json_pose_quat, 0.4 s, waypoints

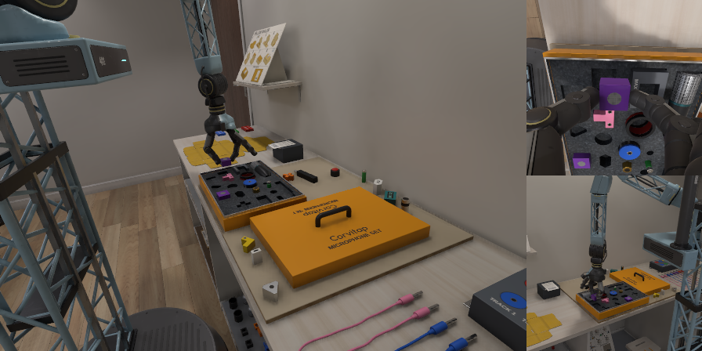R 413 369 870, 1 0 -100, 99 14 1, 34, tips 0 -30 176, 30 114 165, 0 28 179, -30 114 165. Base. Camera 353 -745 1242, 17 91 -39, 97 -22 -9
{"arm": {"position": [0.413, 0.369, 0.870], "rotation": [0.004, 0.654, 0.756, 0.006], "gripper": 0.034, "thumb": [0.000, -0.030, 0.176], "index": [0.030, 0.114, 0.165], "middle": [0.000, 0.028, 0.179], "ring": [-0.030, 0.114, 0.165]}, "base": [0.000, 0.000, 0.000]}

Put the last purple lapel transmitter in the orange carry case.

{"arm": {"position": [0.397, 0.366, 0.857], "rotation": [0.004, 0.647, 0.762, 0.006], "gripper": 0.019, "thumb": [0.000, -0.026, 0.175], "middle": [0.000, 0.022, 0.177], "ring": [-0.030, 0.114, 0.166]}}
